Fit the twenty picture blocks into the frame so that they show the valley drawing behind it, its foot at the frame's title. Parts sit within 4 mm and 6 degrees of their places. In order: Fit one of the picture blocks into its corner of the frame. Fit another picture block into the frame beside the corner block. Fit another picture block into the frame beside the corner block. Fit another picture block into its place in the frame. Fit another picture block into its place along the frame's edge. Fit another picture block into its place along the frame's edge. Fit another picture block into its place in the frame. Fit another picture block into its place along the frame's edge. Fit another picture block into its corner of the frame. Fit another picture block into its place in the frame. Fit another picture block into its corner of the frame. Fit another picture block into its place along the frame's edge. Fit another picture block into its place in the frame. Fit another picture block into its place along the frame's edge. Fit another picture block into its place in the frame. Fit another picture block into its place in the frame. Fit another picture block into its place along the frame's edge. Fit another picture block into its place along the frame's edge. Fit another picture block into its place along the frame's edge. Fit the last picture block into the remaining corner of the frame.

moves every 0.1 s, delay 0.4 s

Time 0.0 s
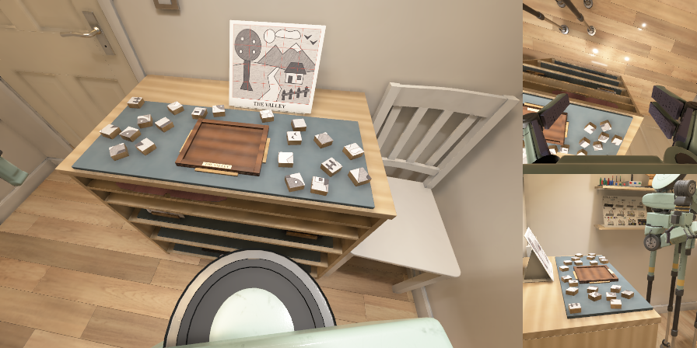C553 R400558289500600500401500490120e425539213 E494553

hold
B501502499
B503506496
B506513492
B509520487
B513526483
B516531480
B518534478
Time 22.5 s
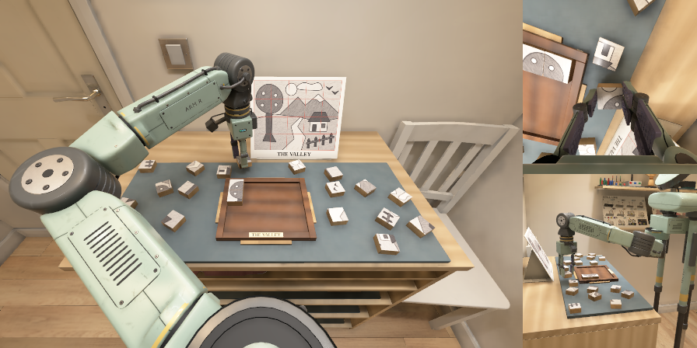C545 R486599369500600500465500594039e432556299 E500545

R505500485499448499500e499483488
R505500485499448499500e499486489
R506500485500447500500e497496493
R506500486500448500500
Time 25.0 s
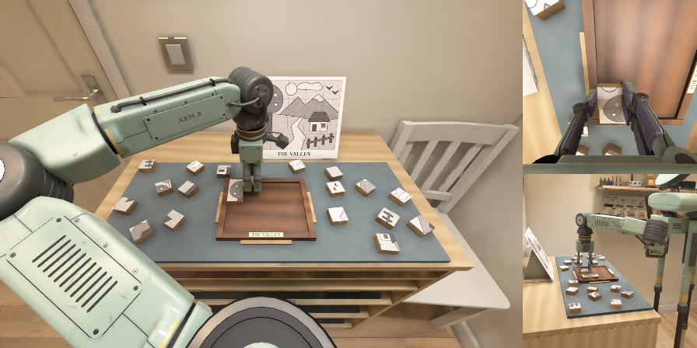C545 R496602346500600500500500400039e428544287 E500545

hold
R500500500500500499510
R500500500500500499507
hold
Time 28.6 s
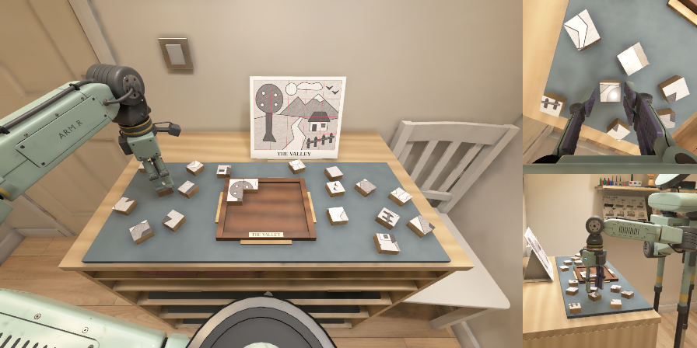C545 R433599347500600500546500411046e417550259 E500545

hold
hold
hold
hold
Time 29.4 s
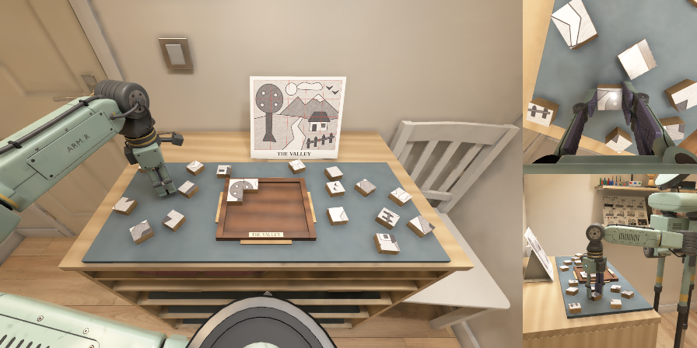C545 R433606347500600500547500412039e416553259 E500545

R508473498500507500500e504487500
R517479496500515500500e504489502
R532487494499529500500e502496504
R545494492499540500500e500504508
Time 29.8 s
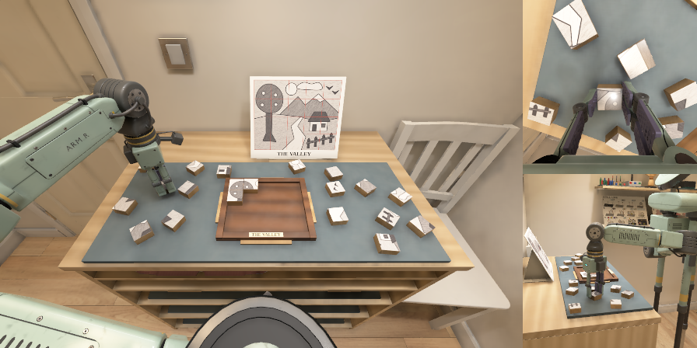C545 R433604347500600500547500412039e416552259 E500545

R553499490500547500500e499508511
R556500489500551499500e500509515
R557500489499551499500e501510521
R558501489499552499500e503511526
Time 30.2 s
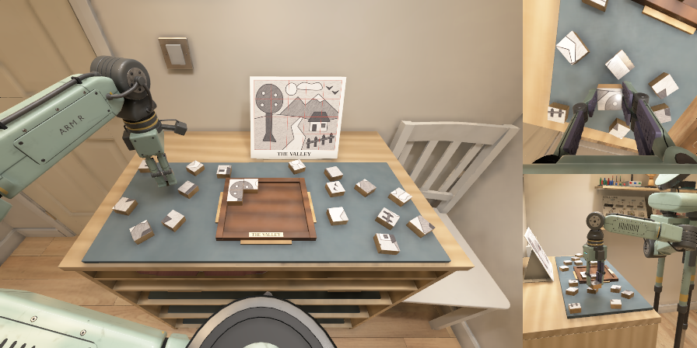C545 R440595346500600500525500403039e417548259 E500545

R557502489500552500500e506506528
R555503489500550500500e510494525
R554503489499549499500e512494528
R552504490499547499500e513501533
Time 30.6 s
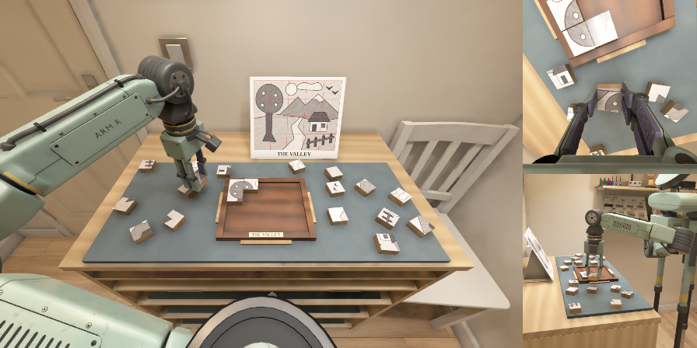C545 R463595341500600500456500410039e417552265 E500545

R539504493500535499500
R526503495500523499500
R512501497500511499500
hold
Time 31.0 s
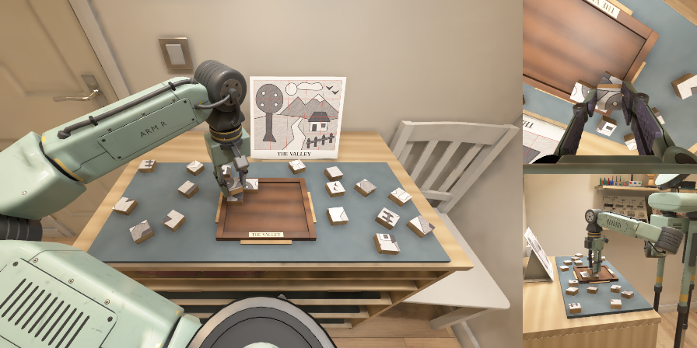C544 R486595337499600500407499463039e421551277 E500545

R500500500500500500500
hold
R500501500
R500506500
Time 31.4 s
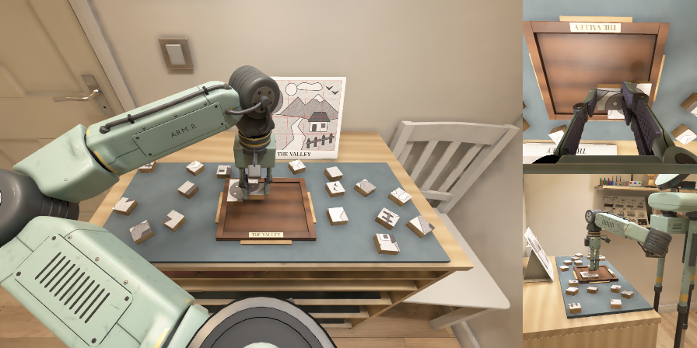C545 R498597334500600500400500499039e424554286 E500545

R500511501
R499515501
R499515500
R500511500
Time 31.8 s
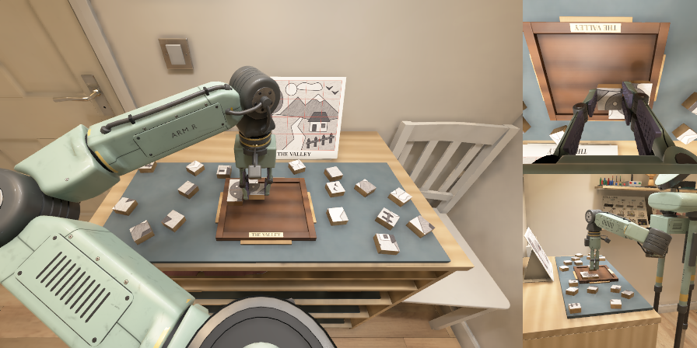C545 R498597334500600500400500500039e424554286 E500545

R500505502500500500510
R500502502500500500507
hold
hold
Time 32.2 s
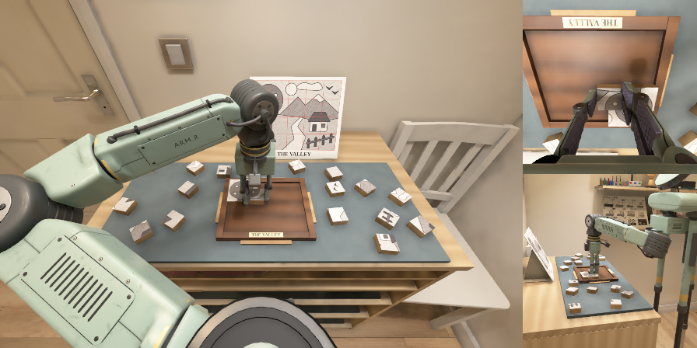C545 R498603334500600500400500500039e423557286 E500545

R501499500500500501500
R502496500500500508500
R502493500500500515500
R498494500500500512500e514476510
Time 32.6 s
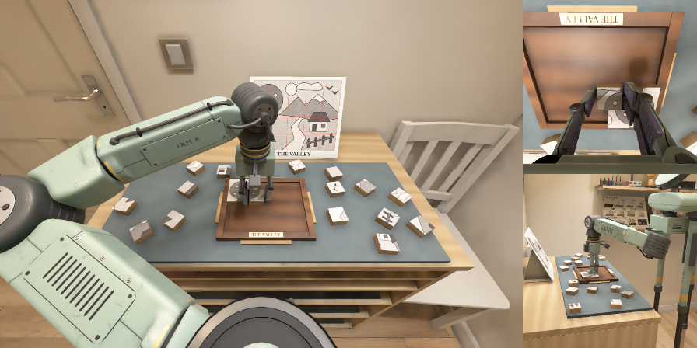C545 R498604335500600500400500500046e423557286 E500545

R492498500
R487500500
R487500500
R492500501
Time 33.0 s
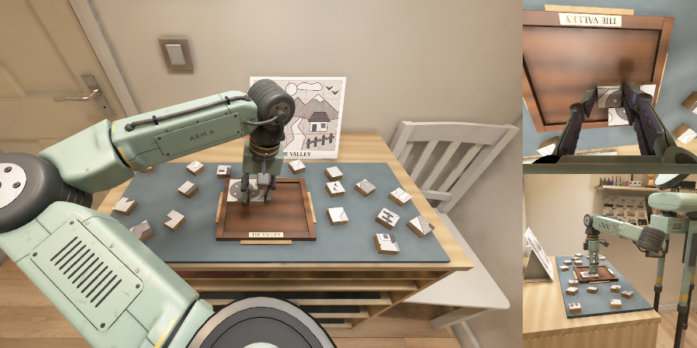C545 R499602335487599500401487500046e427552290 E500545

hold
hold
hold
R503495500
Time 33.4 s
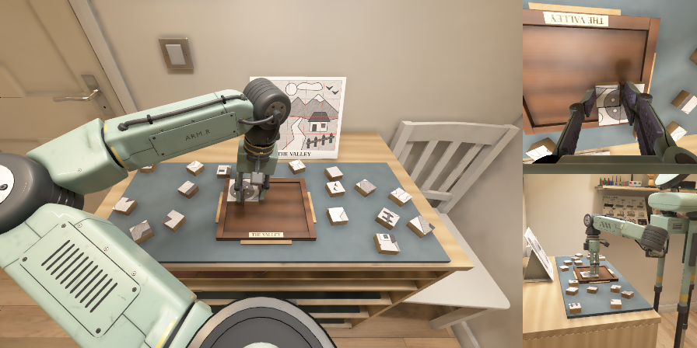C545 R495602335486599500401486499046e427550288 E500545

R506491501
R511490506500498500500
R516492513500496499500
R528495525500491497500
R538498535500488495500e528494534
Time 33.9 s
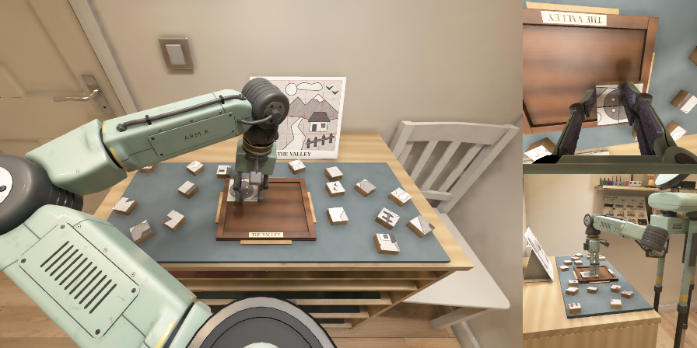C545 R494601335486599500401486499046e427550288 E500545

R545500541501486494500e534495538
R547501544502485494500e537498538
R547502544502485494500e538501536
R543503541502486495500e535503530
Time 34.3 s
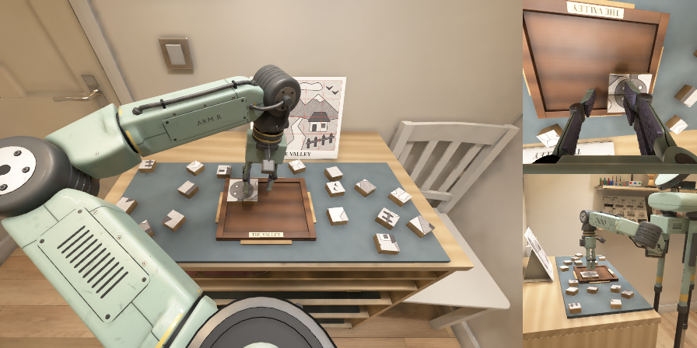C544 R501598341487599499401487493046e432547295 E500545

R534503531503489496500
R522503520502493497500
R510502510
R503501504501499499500
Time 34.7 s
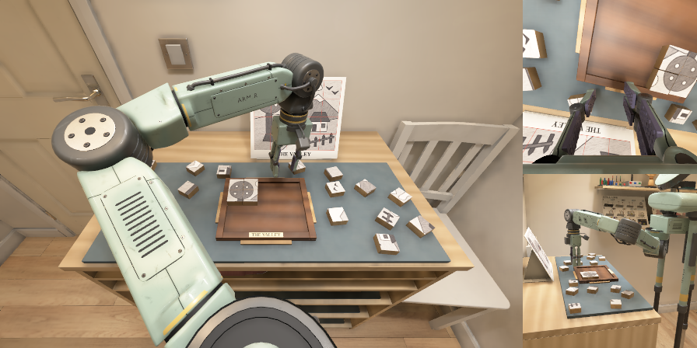C545 R520598358496600498404495473046e447546311 E500545

R500500500
hold
hold
hold
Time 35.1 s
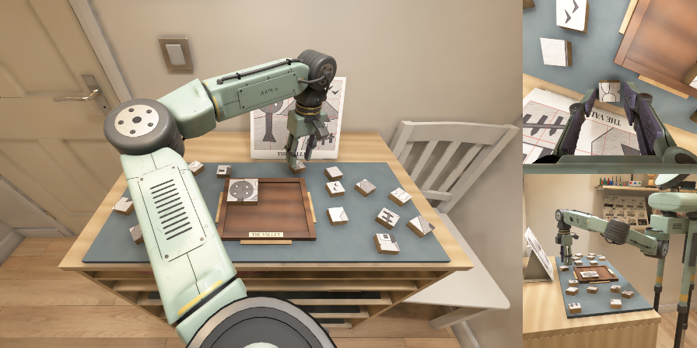C545 R530599368500600499408499462046e456548318 E500545

R500507500
R500514500
R499517500
R500516500500500500485
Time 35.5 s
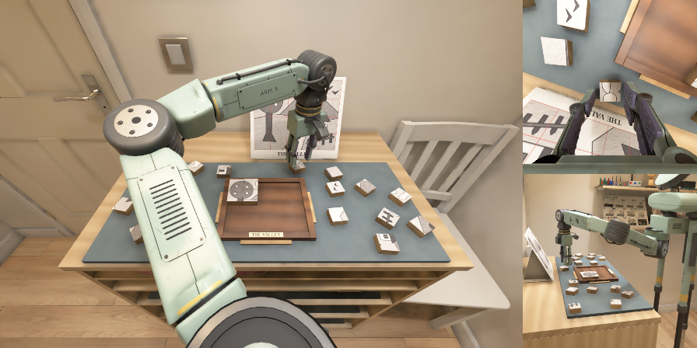C545 R530599368500600500408500462046e456548318 E500545

R500509500
hold
R500500500
hold
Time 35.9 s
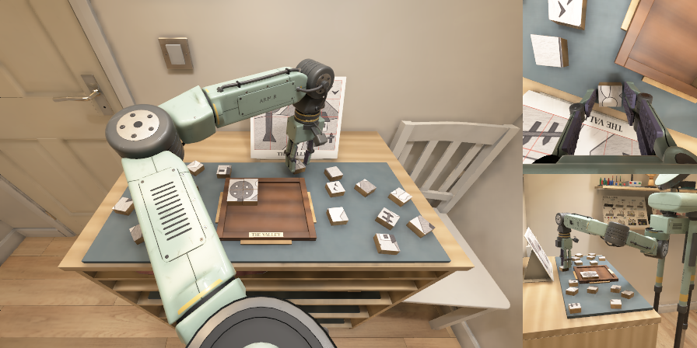C545 R530604368500600500408500462046e455550318 E500545

hold
R500498500
R500488500e502491498
R499478499500499500500
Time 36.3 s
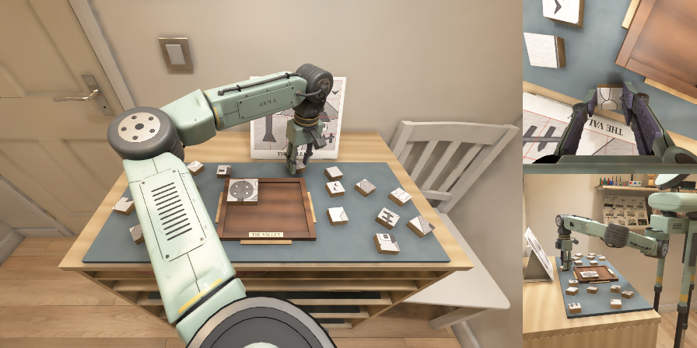C545 R530606368500600500408500462039e455551319 E500545

R495475496500493500500
R490481491500486500500
R481488484500474500500
R474495477500464500500e474498479
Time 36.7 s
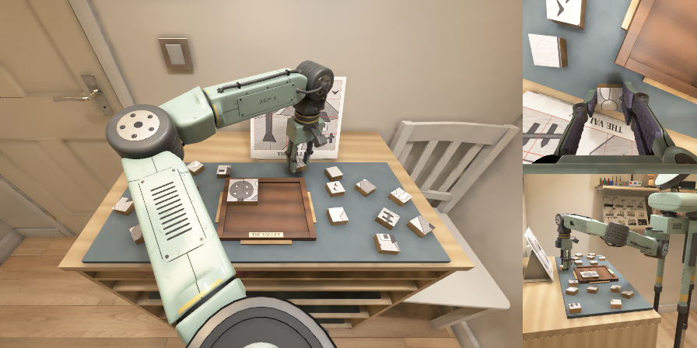C545 R530603368500600500408500462039e455550318 E500545

R469499473500457500500e469500474
R467501471499454500500e468497469
R467501471499455500500e470503471
R470502473499459500500
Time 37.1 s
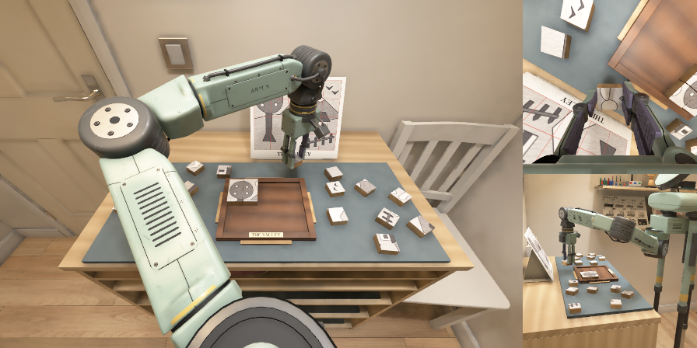C545 R525596363500600500421500438039e452545314 E500545

R478502481499469500500
R485502487499479500500
R493501493499489500500
hold
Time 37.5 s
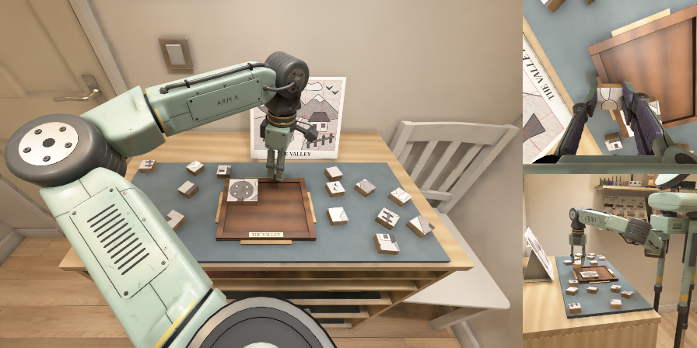C544 R513596352500600501467501405039e438545302 E500545

hold
hold
R500506501
R501512501
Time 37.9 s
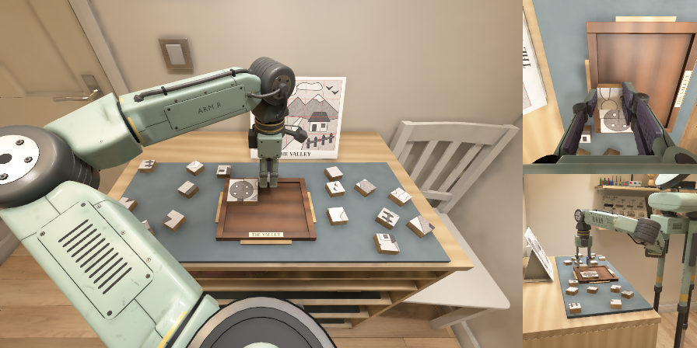C545 R506597346500600500501500400039e433544294 E500545

R501516500
R500515500
R498511501501500500500
R498506501
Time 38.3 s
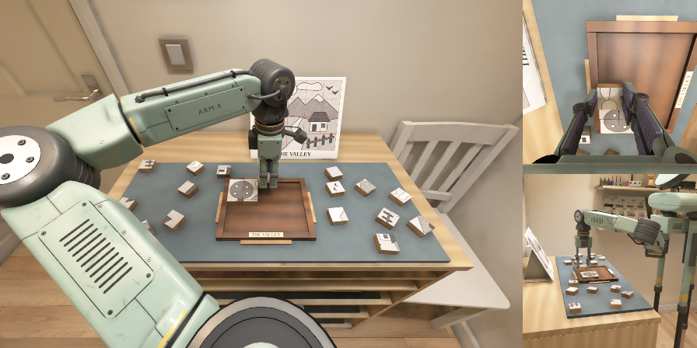C545 R506598347500600500501500400039e433545294 E500545

R498502501
hold
hold
R500500500
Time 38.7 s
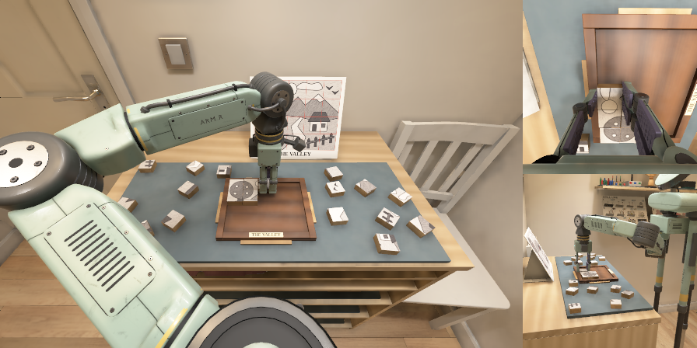C545 R506603347500600500501500400039e432547295 E500545

R500500500500500500510
R500500500500500500507
hold
hold
R500499500
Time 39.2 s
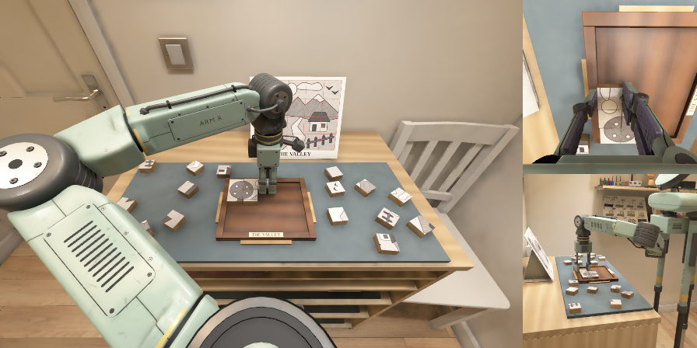C545 R505604347500600500501500400039e432548295 E500545

R500492500
R501485500500501500500
R508484499500507500500
R518487498500514500500
